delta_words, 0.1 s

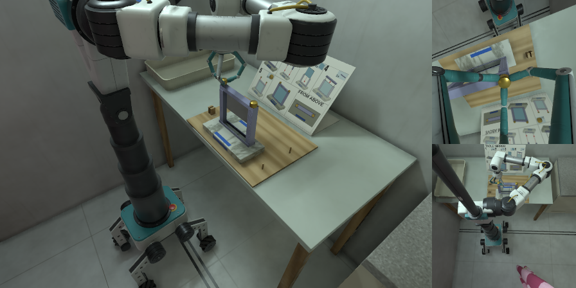R 21 485 824, 1 100 0, 26 0 97, 20, tips 0 -16 167, 15 9 167, -14 8 167. Base. Camera 1530, -1 69 73, 100 2 0

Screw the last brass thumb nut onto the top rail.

R down 4 ccw 22 close 15t500505497i492494495m507497496
